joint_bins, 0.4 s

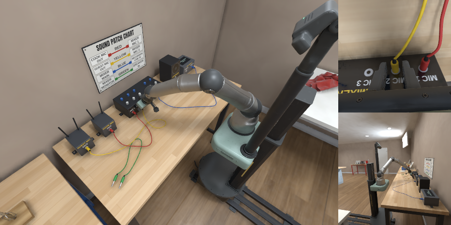R joints -62 46 -42 96 31 24 10, 611 301 51, 49 1 -87, -1 100 0, 28. Torso joints 504. Base. Camera -26 799 878, 42 -52 -74, -77 -63 1

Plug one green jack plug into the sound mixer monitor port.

110 109 117 139 117 136 131 65 128 128 128 128
